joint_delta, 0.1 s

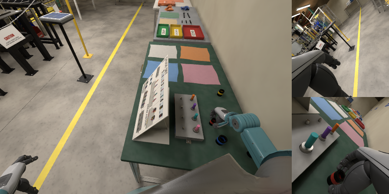R joints -24 23 28 109 21 -53 14, 309 -501 882, 5 -3 -100, 89 -46 6, 42, tips 15 19 124, 21 76 125, 4 76 125. L joints -31 32 6 134 8 -53 30, 332 333 952, 20 2 -98, -97 -10 -20, 96, tips 15 12 123, 21 -106 124, 4 -106 125. Torso joints 438. Base. Head -20 49. Camera 105 -27 1492, 62 -23 -75, -35 -94 0

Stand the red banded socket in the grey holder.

R500500500500500500500499t500502500i500498500m500497500 B500500500 E499500
